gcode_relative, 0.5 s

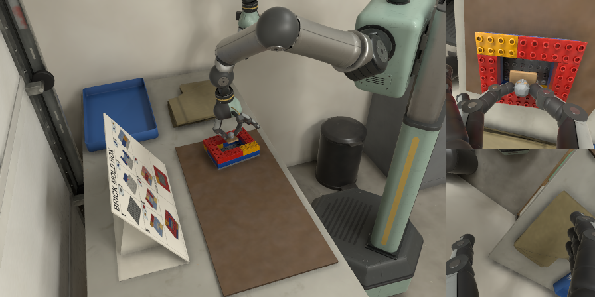R 559 23 233, 0 0 -100, 0 100 0, 126, tips 0 -75 145, 23 74 147, 0 74 147, -23 74 147. L 437 392 92, -5 -8 -100, 55 83 -9, 18, tips 0 20 144, 23 -92 137, 0 -15 146, -23 -82 144. Base. Camera -160 1326 938, 43 -64 -64, -85 -52 -6

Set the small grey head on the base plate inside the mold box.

T2 G91 G1 X0.4 Y-0.2 Z-17.1 A-0.8 B0.0 C0.0 S3.0
T2 M100 (index) 0.0 -2.1 -1.2
